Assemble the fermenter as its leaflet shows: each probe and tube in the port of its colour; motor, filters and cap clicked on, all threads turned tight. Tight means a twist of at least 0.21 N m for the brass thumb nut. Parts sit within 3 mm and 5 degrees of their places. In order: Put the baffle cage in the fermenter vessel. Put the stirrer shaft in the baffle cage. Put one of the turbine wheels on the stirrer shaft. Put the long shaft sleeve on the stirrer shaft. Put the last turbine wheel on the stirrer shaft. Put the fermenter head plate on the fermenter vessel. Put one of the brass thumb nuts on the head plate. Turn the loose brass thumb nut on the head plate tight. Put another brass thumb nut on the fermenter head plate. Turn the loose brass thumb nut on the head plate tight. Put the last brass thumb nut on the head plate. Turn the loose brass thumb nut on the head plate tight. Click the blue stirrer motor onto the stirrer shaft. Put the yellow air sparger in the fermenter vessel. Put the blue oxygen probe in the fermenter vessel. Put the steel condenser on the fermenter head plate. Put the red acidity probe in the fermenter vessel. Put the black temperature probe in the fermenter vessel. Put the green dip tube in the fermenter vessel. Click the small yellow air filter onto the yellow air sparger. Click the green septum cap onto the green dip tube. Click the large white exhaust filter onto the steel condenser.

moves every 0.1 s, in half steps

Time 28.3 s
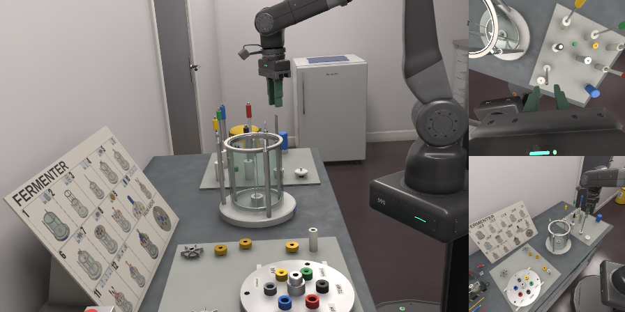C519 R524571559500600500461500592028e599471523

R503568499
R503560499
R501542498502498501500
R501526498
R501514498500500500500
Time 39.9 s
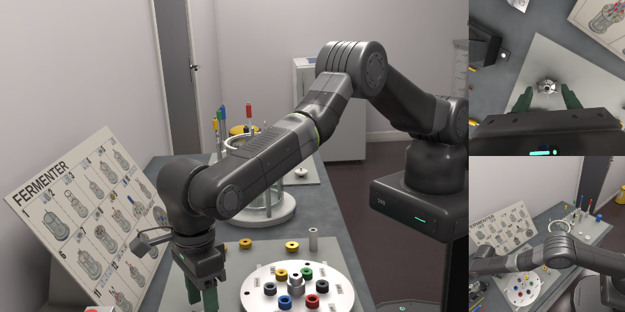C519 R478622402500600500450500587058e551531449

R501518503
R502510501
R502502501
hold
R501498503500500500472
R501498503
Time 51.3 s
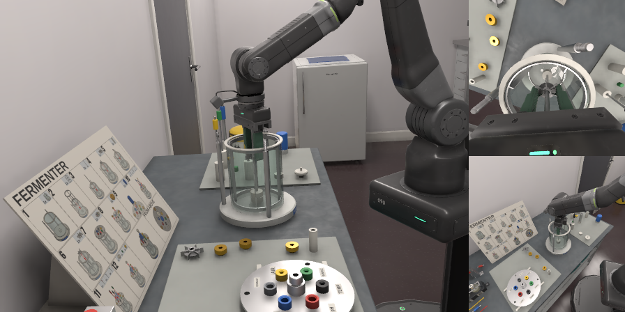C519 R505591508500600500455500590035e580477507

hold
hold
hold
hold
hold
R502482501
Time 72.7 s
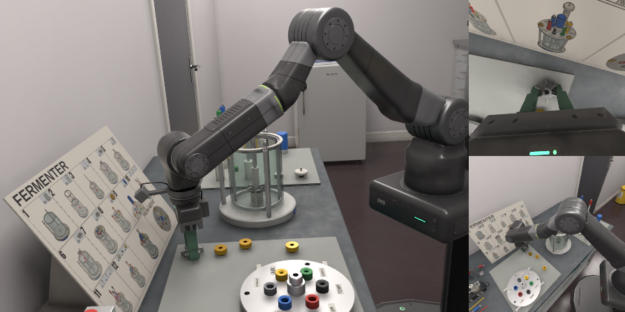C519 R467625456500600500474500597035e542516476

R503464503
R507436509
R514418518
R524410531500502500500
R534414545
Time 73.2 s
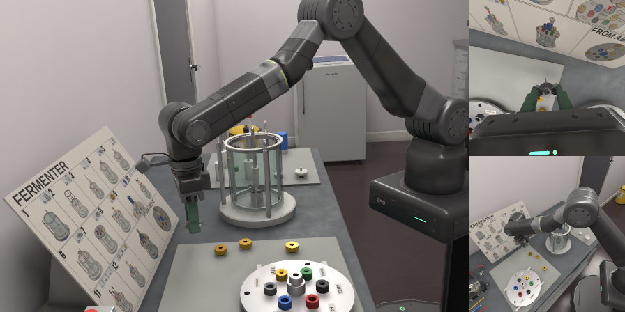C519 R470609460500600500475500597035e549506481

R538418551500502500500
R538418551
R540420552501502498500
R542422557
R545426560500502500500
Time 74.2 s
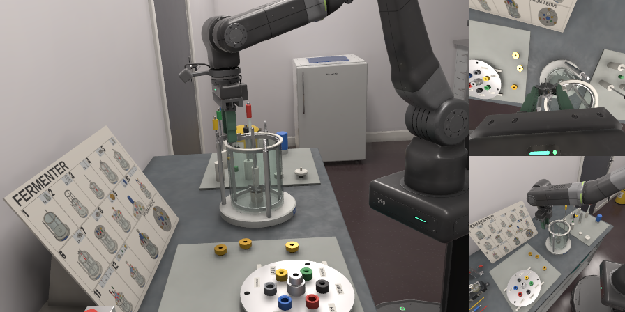C519 R493571492500600500478500598035e579478503

R552468570
R547474561501502498500
R539486549
R529496537
R517504522
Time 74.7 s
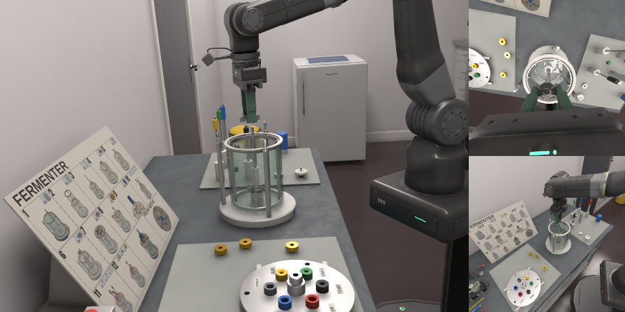C519 R504566506501600500479500598035e590473509

R509508510
R503508503
hold
hold
R503498499
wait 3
R503498499
hold
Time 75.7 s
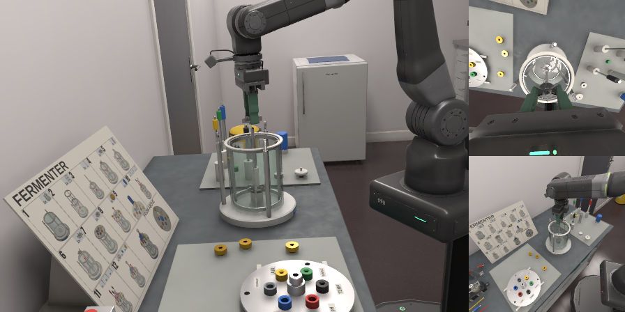C519 R506567508501600500479500598035e591473510

hold
hold
R503506499
R502514501499502502500
R500518500
R502518501
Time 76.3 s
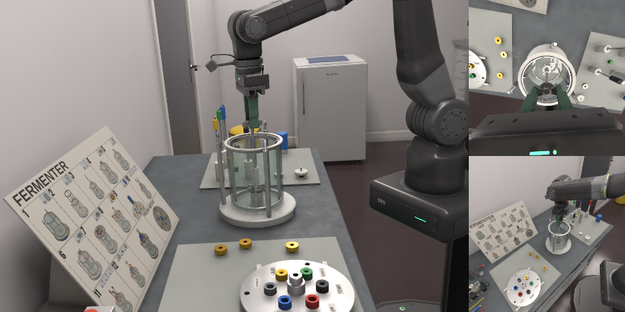C519 R505571508500600500480500598035e590473510

R503522499
R503532499
R502552501
R502568501
R502564501
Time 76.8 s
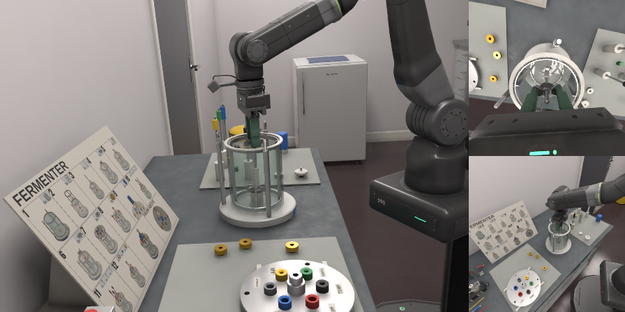C519 R506584508500600500480500598035e585475509

R503548499
R503532499
R502520501
R502510501
hold
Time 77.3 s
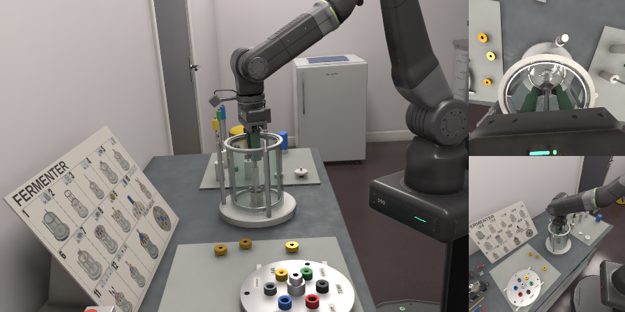C519 R505591508500600500480500598035e580477508

hold
hold
R503498499502500501519
hold
R502498501500500500500
hold
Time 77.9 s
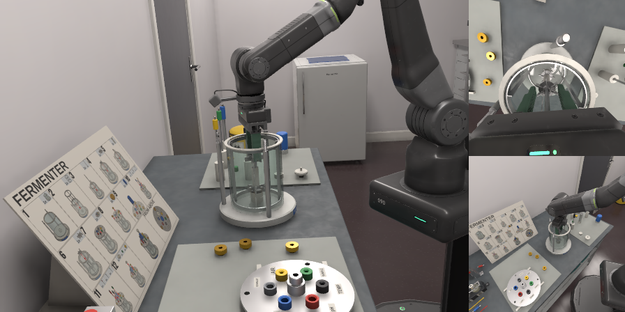C519 R505591508500600500480500598053e580477507

hold
hold
R503498499
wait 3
R502482501
R502460501
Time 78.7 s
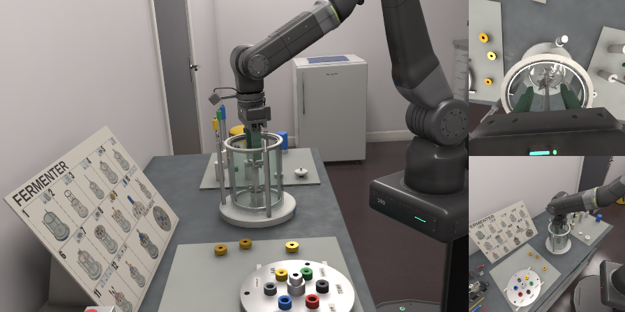C519 R505589508500600500480500598054e581477508

R502430501
R503408499
R503402499
R503410493500500500492
R505436470500502500500
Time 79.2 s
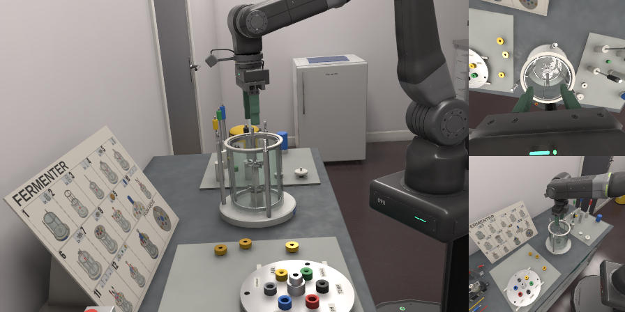C519 R505567508500600500480500598054e591473510

R509466443500504500500
R510494418500504500500
R514512403500506500500
R515520396500506500500
R516524397498506499500
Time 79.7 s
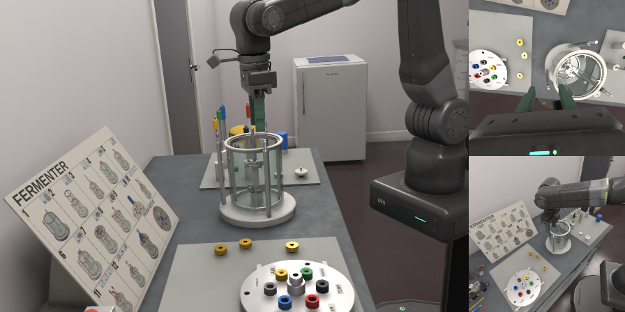C519 R508565486500600501485499599046e593473504

R515532401498506499500
R516538403498506499500
R515542405498508499500
R515544405500508500500
R515546407500506500500
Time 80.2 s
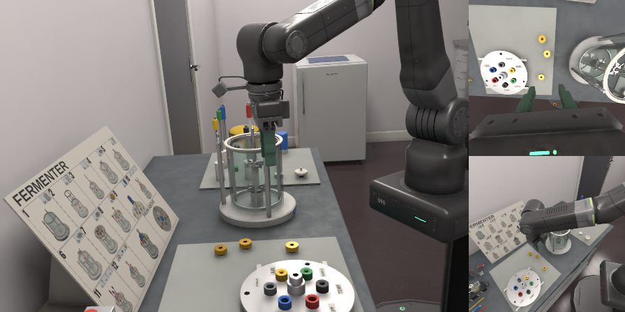C519 R512576459501600501491499600046e588477492

R517546408497506501500
R517548408497506501500
R517548408498506499500
R516548410498508499500
R517546412499508502500
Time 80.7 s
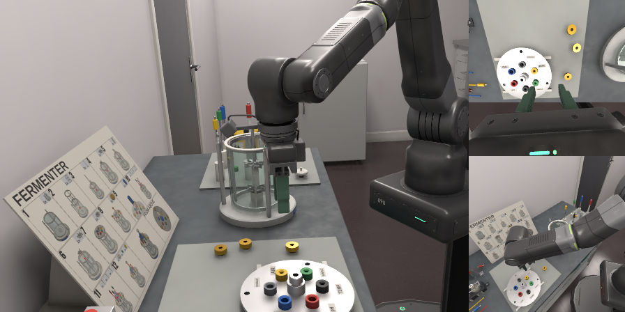C519 R516591432501600500498500600046e582484477

R515542418499506502500
R514538426498504499500
R510532442498504499500
R508524456
R507516471499502502500
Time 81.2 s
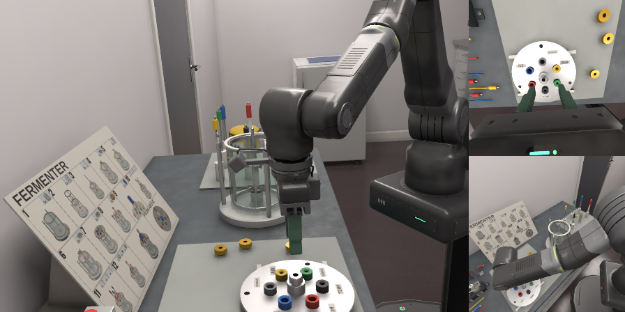C519 R518600415500600500502500600046e580492465

R503508482
R502502494498502499500
hold
hold
hold
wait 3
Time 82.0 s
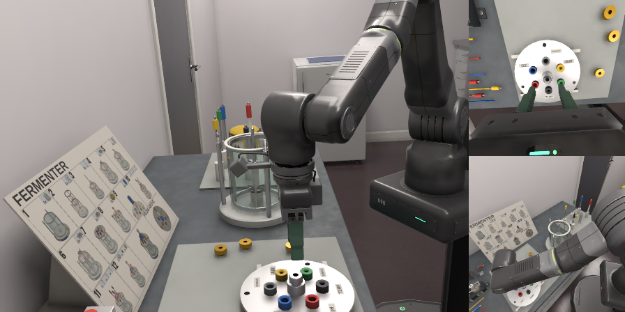C519 R519601413500600500503500600046e580493463

R499498504
hold
hold
hold
R501518503
R501538503
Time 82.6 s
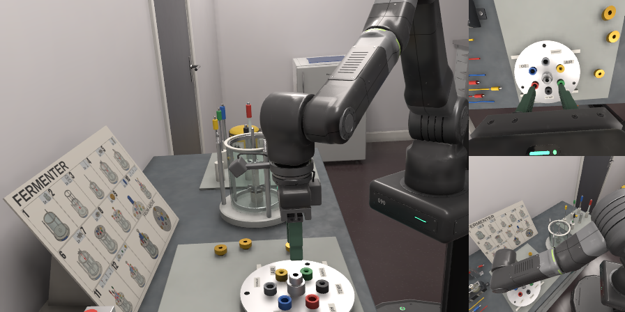C519 R518602413500600499503501600046e579493463

R501562503
R501574503
R502566501500498500500
R502548501
R501528503
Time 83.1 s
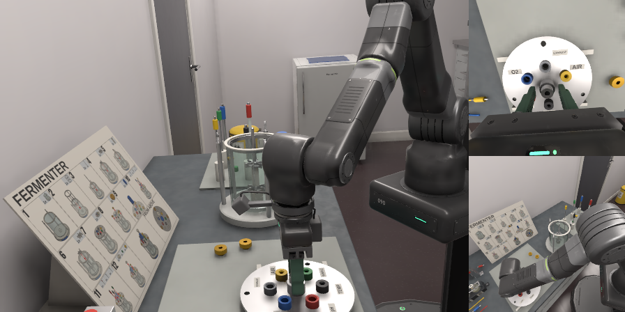C519 R518618413500600500502500600046e574500457

R501516503
R501506503
hold
hold
R499498502500500500460
R499498502500500500460
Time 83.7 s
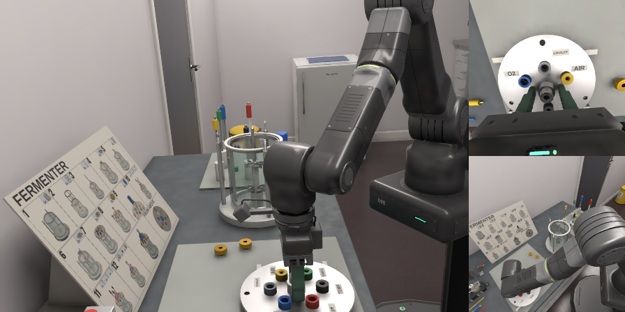C519 R518621413500600500502500600046e574501456

R501498503500500500460
R502498501499500502462
hold
hold
R501498503500500500500
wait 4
R501480503
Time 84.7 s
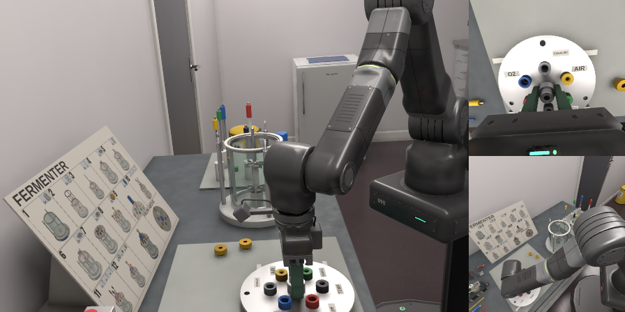C519 R518621413500600500502500600032e574501456

R501458503
R498420510
R497394525
R493380546
R491390563
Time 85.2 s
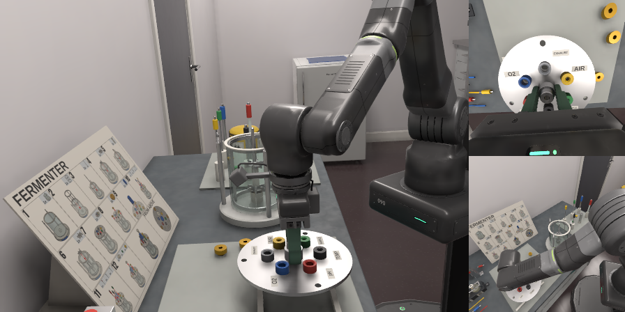C519 R518606417500600500502500600032e579492465

R487402572499502502500
R487410577
R487408577500502500500
R489408577
R488412579
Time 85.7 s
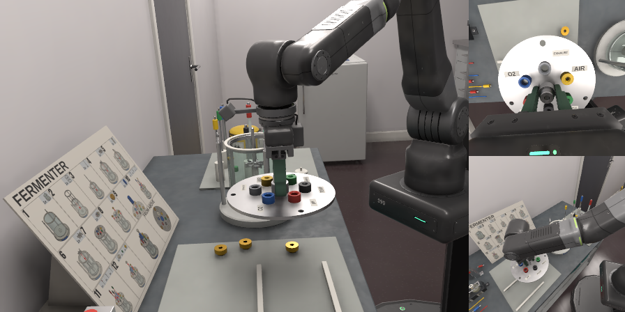C519 R515583436500600500503500600032e586481482

R487416583
R487424589500502500500
R487430594
R487442600499502502500
R485452604
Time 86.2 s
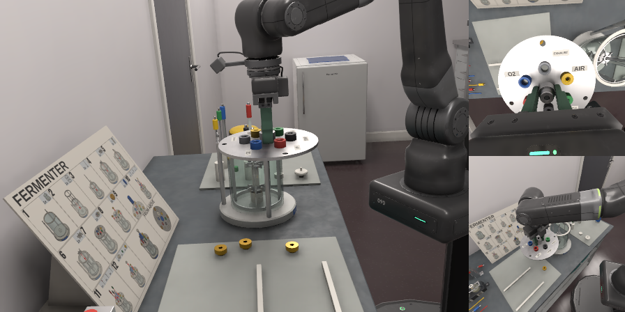C519 R511564462500600500504500600032e592475496

R487466606502502501500
R486476608
R486486608500502500500
R486490608
R488492603
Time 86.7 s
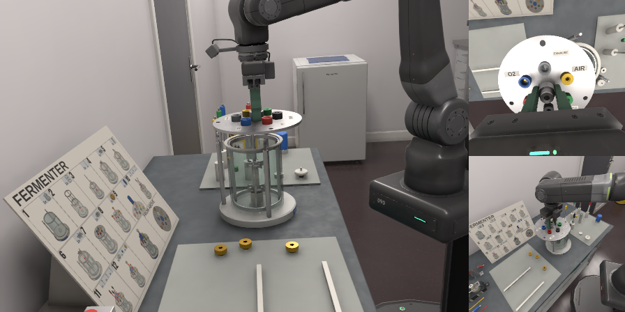C519 R507560491500600499505501600032e594472506

R490494591502502501500
R493500572
R494504554
R497506531
R499504513
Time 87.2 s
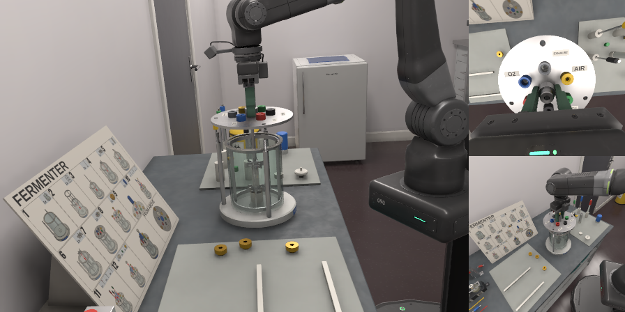C519 R505563508500600500506500600032e593473510

R503498503
hold
hold
hold
R503490499
hold
